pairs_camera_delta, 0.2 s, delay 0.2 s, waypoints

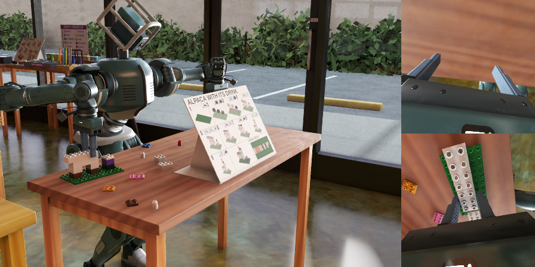R -374 63 1475, -1 97 25, -72 -18 67, 36. L 76 -119 2074, -1 97 25, -64 18 -74, 110. Base. Camera 503, 1 -97 -24

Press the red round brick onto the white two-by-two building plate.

R: position x=+0 y=-3 z=-1 rotation rx=-0.3 ry=+0.0 rz=+0.1 grip=+5 | L: position x=+0 y=-1 z=+0 rotation rx=-0.3 ry=+0.1 rz=-0.3 | base forward=+0 left=+0 turn_left=+0.0
